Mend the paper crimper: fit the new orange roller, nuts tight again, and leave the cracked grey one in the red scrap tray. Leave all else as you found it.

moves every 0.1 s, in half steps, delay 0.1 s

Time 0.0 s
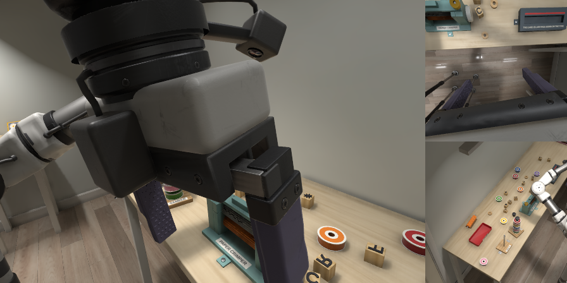C518 R497534282516599501571489431110e472501368

hold
R500496500
R500484500e500484500
R500468500e500468500
R500454500e500454500
R500446500e498450499
R500444500e498450499
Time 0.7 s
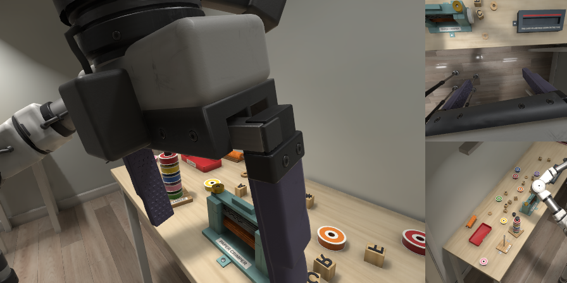C518 R497528282516599501571489431110e472496368

R500450500e498454499
R500460500e500458500
R500460500e500458500
R500460500e500458500
R500458500e500458500
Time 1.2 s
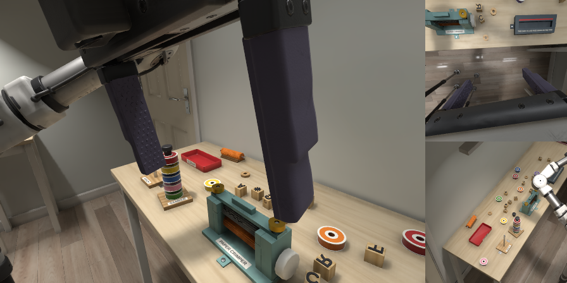C518 R497516282516599501571489431110e472484367

R500460500e500458500
R500460500e502458501
R500468500e503462503
R500480500e503476503
hold
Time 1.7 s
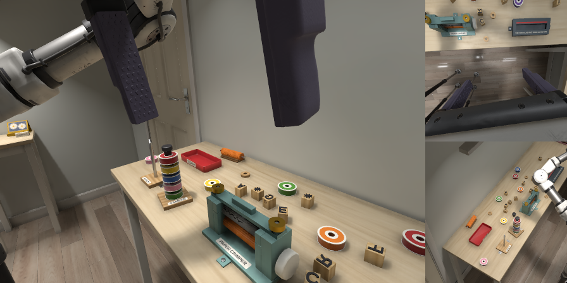C518 R497506282516599501571489431110e472474367

hold
hold
hold
hold
R500500500 B502501502
B509506511
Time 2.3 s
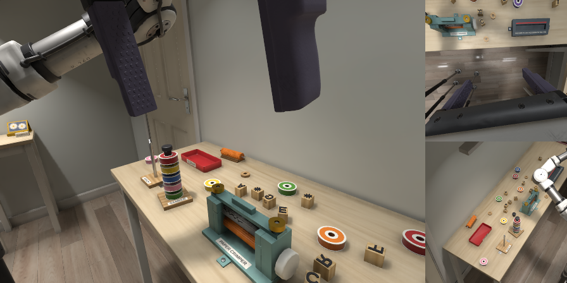C518 R497505282516599501571489431110e472473368

B521515526
B534525542
B544533554
B548535558
B545534556
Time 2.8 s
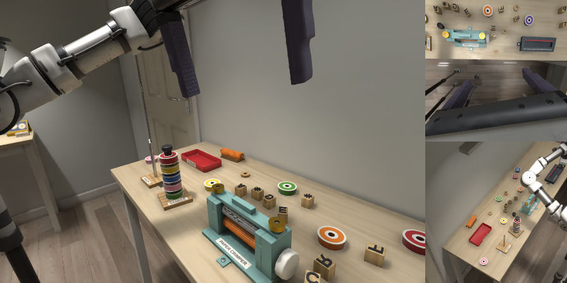C518 R508506310516599503578489438110e474473393

B538528547
B526519533
B513509516
hold
hold
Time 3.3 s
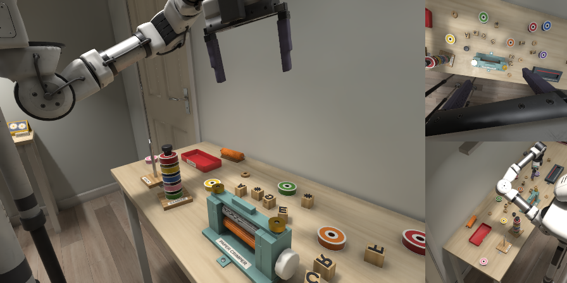C518 R518506353515599504586489450110e472473430

hold
hold
hold
hold
hold
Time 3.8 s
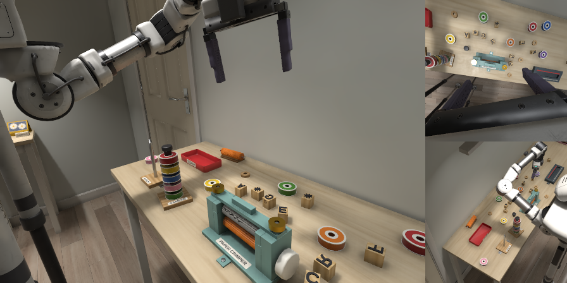C518 R517506351515599505586489450110e472473429

R502506491503530503460
R504516483509560505460
R507530480513586506460
R507538480513600506500
R507542482512606508500e514520493
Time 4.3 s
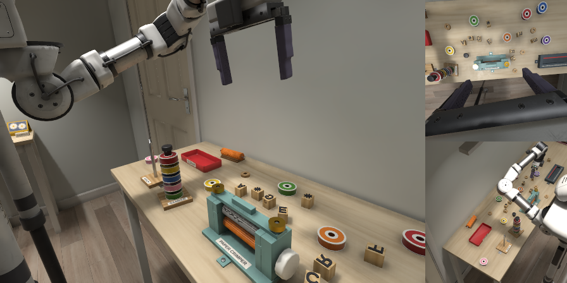C518 R518508349514599505564495423110e475476427

R509542484512608508460e512518492
R509538484510608506463
R507538485510610506500e509514492
R506536487510608506500e506506492
R505534488510608506500e511520493
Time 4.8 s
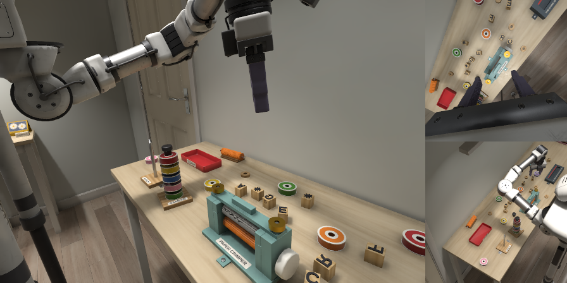C518 R520519345511599503477506403058e479481425

R506536487509610505500e516538493
R508536488509610505500e508514494
R505536488508610506500e504504495
R503532490508608506500
R503534490506608505500
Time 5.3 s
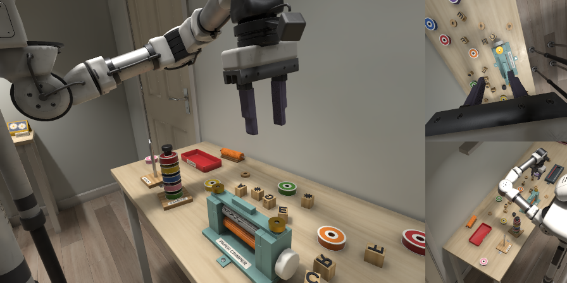C518 R521527342508600503408509462049e481485423

R505536491506608505500
R505536491505610504500
R503536490505610504500
R504538493505610504500
R504538493503610505500
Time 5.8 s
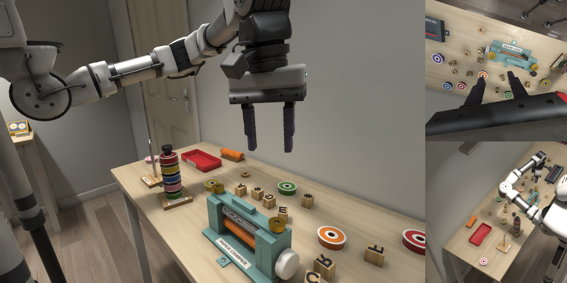C518 R522536340505600501415504552049e484493422

R504540493502610504500e508536494
R502542494502608504500e507538495
R502546494503608503500e505540497
R502546494500608503500
R500548494500602503500
